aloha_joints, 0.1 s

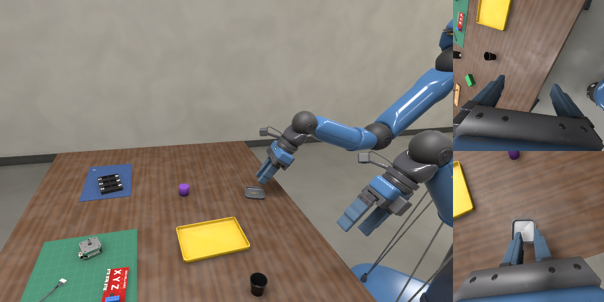R joints -19 40 70 -7 -80 -167, 731 -13 908, 50 5 -87, 11 -99 0, 25. L joints 7 15 124 -1 -109 109, 554 280 966, 49 8 -87, -76 -44 -48, 94. Torso joints 621. Base. Camera 866 770 1372, -1 -90 -43, -100 -1 5
[0.128, 0.263, 2.162, -0.017, -1.901, 1.909, 1.00, -0.339, 0.697, 1.214, -0.116, -1.401, -2.921, 0.26, 0.621, 0.000, 0.000, 0.000]

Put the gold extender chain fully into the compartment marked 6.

[0.128, 0.262, 2.162, -0.016, -1.900, 1.909, 1.00, -0.350, 0.744, 1.069, -0.125, -1.301, -2.899, 0.20, 0.621, 0.000, 0.000, 0.000]
